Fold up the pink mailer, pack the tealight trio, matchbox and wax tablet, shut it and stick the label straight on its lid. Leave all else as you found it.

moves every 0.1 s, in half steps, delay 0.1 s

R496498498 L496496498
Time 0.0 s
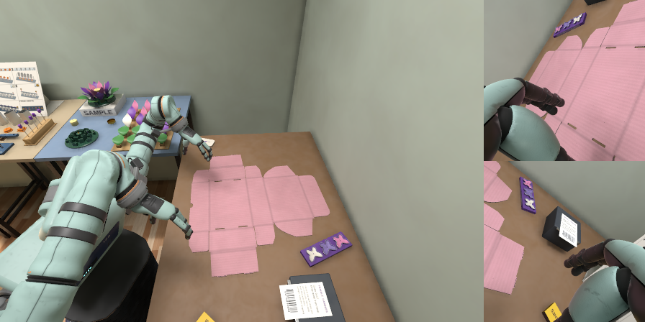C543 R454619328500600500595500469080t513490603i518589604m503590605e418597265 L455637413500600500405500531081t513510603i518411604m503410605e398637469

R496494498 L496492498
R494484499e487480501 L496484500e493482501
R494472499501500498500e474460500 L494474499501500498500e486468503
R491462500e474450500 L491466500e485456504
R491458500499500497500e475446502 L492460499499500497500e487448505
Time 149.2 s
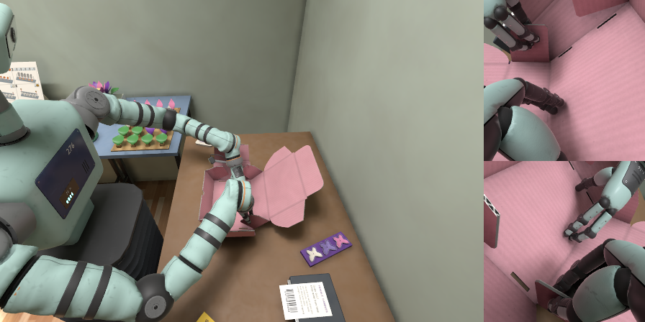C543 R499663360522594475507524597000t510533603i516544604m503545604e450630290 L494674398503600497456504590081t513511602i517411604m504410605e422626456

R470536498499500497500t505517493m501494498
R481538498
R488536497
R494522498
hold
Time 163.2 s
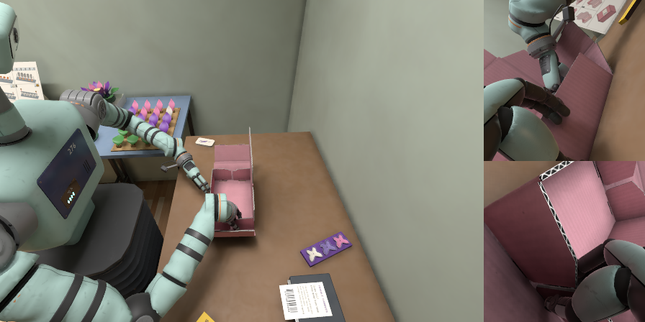C543 R493672360543588481509516598000t514533603i518543604m503545605e440640282 L459666397543585471447550568054t512494604i517428605m503427606e369632467

R493510495516490453500e442538462
R495510496508494456500 L501498498m500499500
R494508498498504460500
R497506501488512467500t504519491m501494497
R497508501485516474500
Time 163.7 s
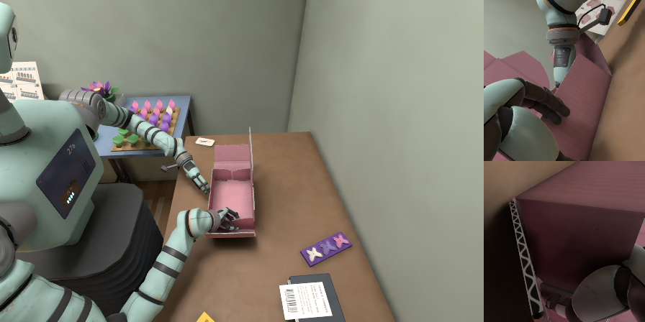C543 R493671360572568485513509599000t514534603i519544605m503545606e428648279 L459666397543585470447550569054t512494604i517428605m503427605e370631468

R496512498488512477500t501516493i498488494m501493496
R496514494493506482500 Lm500501500
hold
R497514492
hold
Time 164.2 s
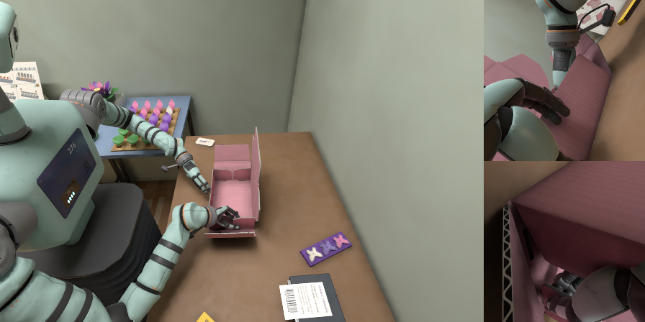C543 R493671360574563477518513597000t513533603i519543604m504544605e426650283 L459666397543585470447550569054t512494604i517428605m503427605e370632467

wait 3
L499496497
hold
hold
L493450517504500506500
L490408537509502515500
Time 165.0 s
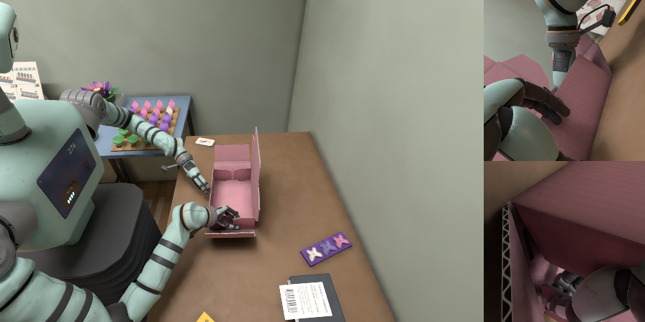C543 R493671360574563477519513597000t513533603i519543604m504544605e426650283 L458661399541587471446548569054t512494604i517428605m503428605e370629469

L496408555515506526500
L508424573520508535500e557354569
L518442589521506537500e547362547
L525456598519506532500e531394524
L525462603510504517500e504434511
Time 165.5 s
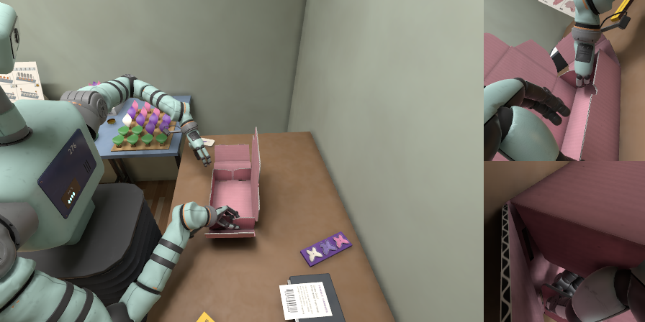C543 R493671360574563477518513597000t513533603i519543604m504544605e426650283 L460644421513598485441520578054t512494604i518428605m503428605e381596484

L527466603e489472504
L547476597500500500500
L572490586496498494500
L581504579488494477500
L572522570480492461500
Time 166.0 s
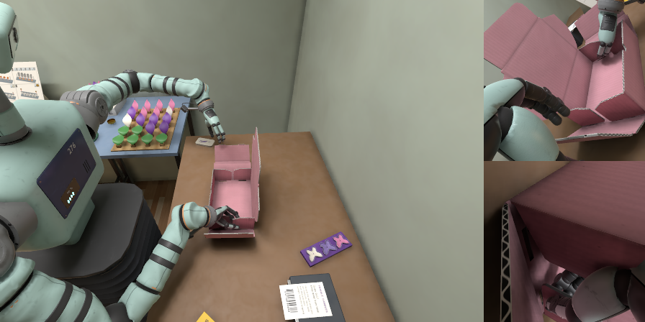C543 R493671360574563477518513597000t513533603i519543604m504544605e425650283 L475639446518596481441526577054t512494604i518428605m503428605e384601482

L544562545479490458500
L519592517482490466500
L506566501489494480500
L502524496
hold
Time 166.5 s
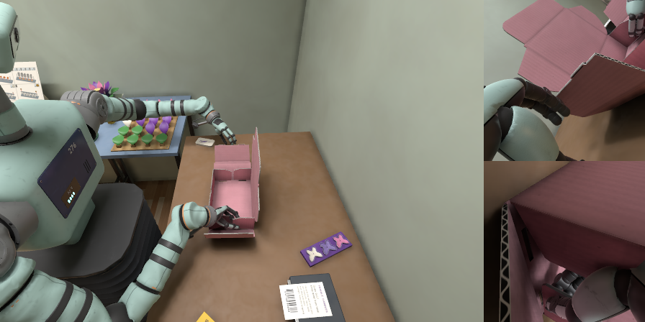C543 R493671360574563477519513597000t513533603i519543604m504544605e425650283 L483654452542585469447551568054t512494604i518428605m503428605e382624473

hold
hold
L509506469504504500500
R499514493 L517510440506510501500
L516488433508520501500
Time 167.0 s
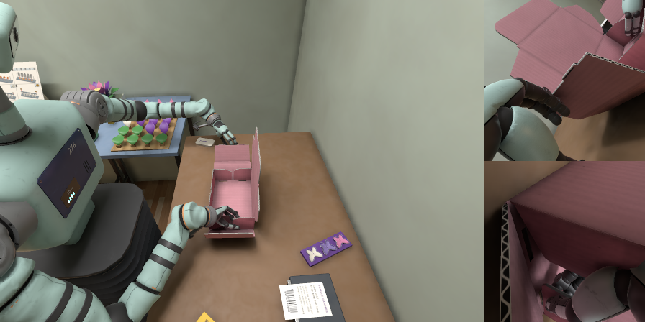C543 R493671360574563477519513597000t513533603i519543604m504544605e425650283 L485656445541586470449549571054t512494604i518428605m503428605e385626472

L512466433508532501500
L512468422501544498500
L514480412494552493500
L517498416492550492500
L516514428493544497500
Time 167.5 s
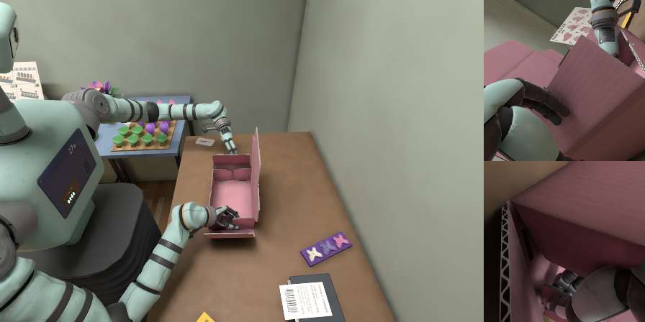C543 R493671360574563477519513597000t513533603i519543604m504544605e425650283 L488651424529585456484550585053t512494604i517428605m503428605e403626467

L512526448492534499500
L506532466494526498500t500497500i501502500m500503500
L502530475504516500500t500496500i500502500m500501500
L500522480515508500500t501492500i500505500m500502500
L499518487522502499500t501487499i500509499m500504499
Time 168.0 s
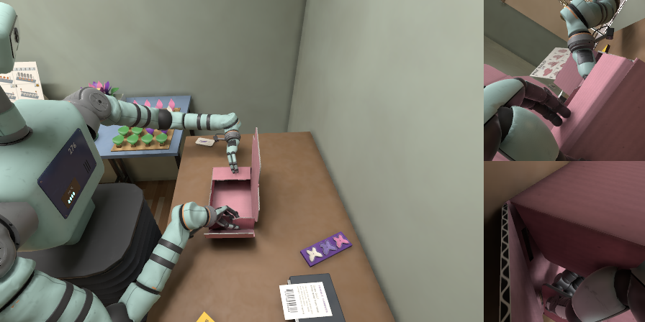C543 R493671360574563477519513597000t513533603i519543604m504544605e425650283 L490659414519585451503550587048t513490604i517430605m503429605e413628460

L501514494525496498500t500492500i500506500m500503500e497490512
L500512496523494497500i500505500m500504500e494488513
L500510496523496497500t500497500i500505500m500503500
L502510496523496497500t501496500i500505500m500504500
L501510498521494496500t501495500i500505500
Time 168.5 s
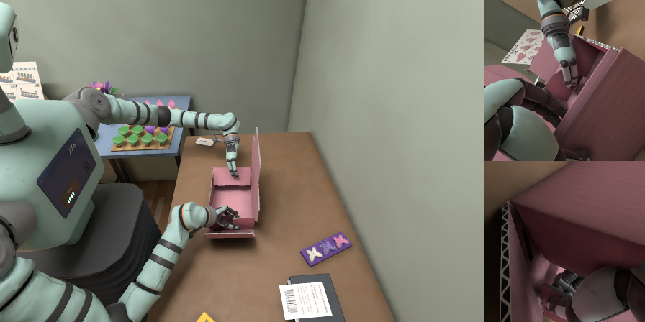C543 R493671360574563477519513597000t513533603i519543604m504544605e425650283 L490662414523593471501529596035t513483604i517436605m503435605e413626463

L501508498521494496500t501495499m500503500
L499508497520494498500t501495499i500505500m500503500
L499508497519494497500t500495499i500505500m500503500
L500506500519496497500t500495499i500506499m500503500
L500506500518496499500t501493499i500506499m500503500
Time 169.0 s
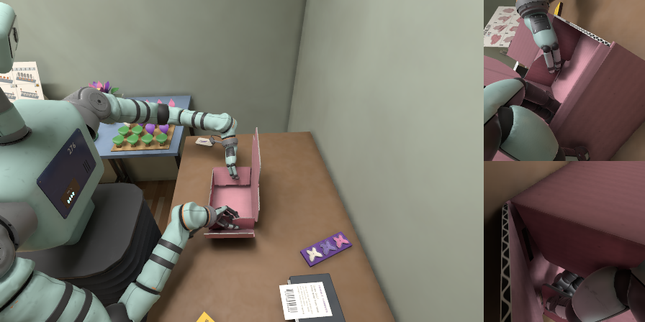C543 R493671360574563477519513597000t513533603i519543604m504544605e425650283 L490665415526596490497511599026t513478604i517441605m503439605e412624465

L500506500516496498500t501493499i500506499m500503500
L500506500514496497500t501492498i500506499m500503499
L500504500516496498500t501492498i500506499m500503499
L499506497518496499500t501491498i500507499m500503499
L499512493517496501500t501491498i500508498m500503499
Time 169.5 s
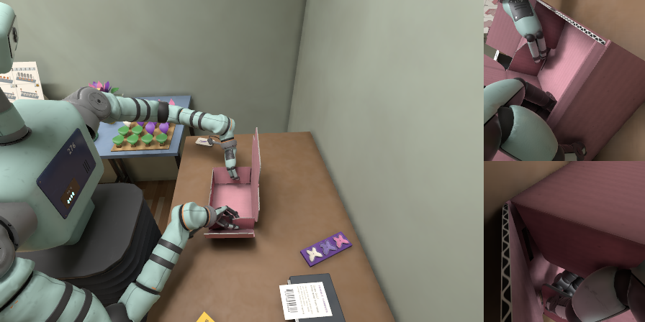C543 R493671360574563477519513597000t513533603i519543604m504544605e425650283 L490666415528596506493495600018t513474603i517445605m503443604e413622465

L499524493t501494499i500505499m500501500
L499532493502500501500t501496500i500502500m500499501
L500524496t502498499i500500501m500498501
Lt502498500
Lt502498500i500501500
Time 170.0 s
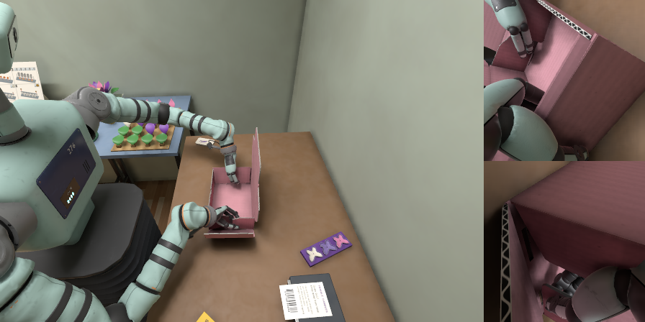C543 R493671360574563477519513597000t513533603i519543604m504544605e425650283 L490671414528596510492492599023t512478604i517443605m503443605e414623464

L499504497500500500500t502499500i500501499m500499500
R501514494498502488500t502517493i498490496 Lt501499500
R502508494498502499500t501515495i498492497m499496498 Li500501500
R504502495498500510500t501513495 Lt500499500i500501500
R507496499498500514500i499493497m500497498 Lt501498500
R506490501499500517500t502512495 L500502500498500499500t501495499i500503499m500501500
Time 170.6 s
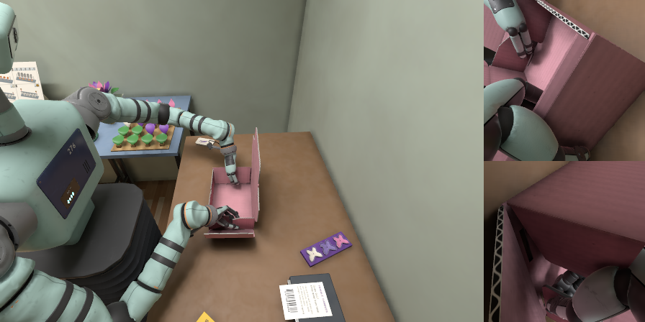C543 R493671360569568477518515597000t512532604i517543604m503544604e428649285 L490671414527596510493492599025t513479604i517442605m503442605e414623464

R504492500500502511500t502512496m501497499 L500504504492502499500t501491498i500505499m500502500
R500494500t501511496i500493497m500497499 L499504508486504498500t501488497i500508498m500504499
R498494499500500500500 L496504509488504497500
L497504507495502496500i500508498
L498502504t501493498m501504499
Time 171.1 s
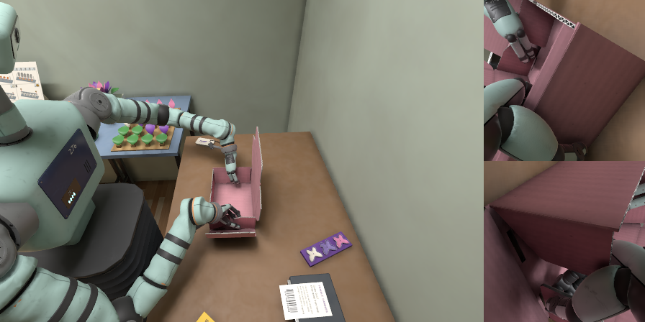C543 R494670361564573476517517597000t513532604i518543605m504544605e429648286 L490672416529596501495501600018t513474603i517443605m503443605e411625464

Ri499494497 Li500508498
Rt501511496
hold
hold
L497502501501500494500
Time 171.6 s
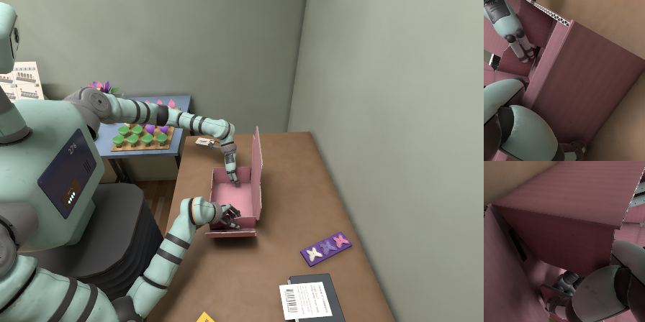C543 R494670361564573476517517597000t513532604i517544604m504544605e429648286 L490672416530595501495501600017t513473603i518443605m504443605e411625464

L495506502500500480500
R498498499 L492506503501500472500
L493504501502500470500
L495504502501500472500
L495506502500500476500
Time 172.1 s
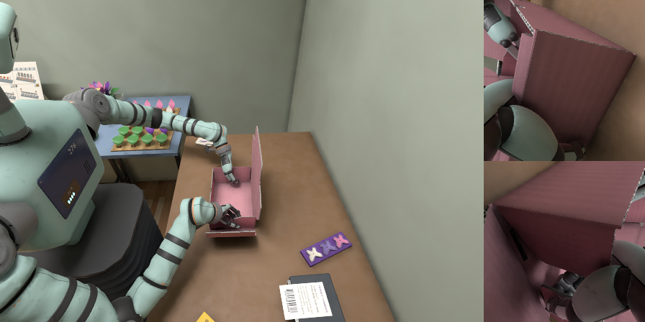C543 R493670361564573477517517597000t512532604i517544604m503544605e429648286 L490672416550586502495501600016t514474603i518445604m504445604e402630465

L495508502501500478500
L497510503499500478500t500491498i500507499
L496512505498502475500
L494514504500502476500
R499500502 L495516507498502480500t499489497m500501500
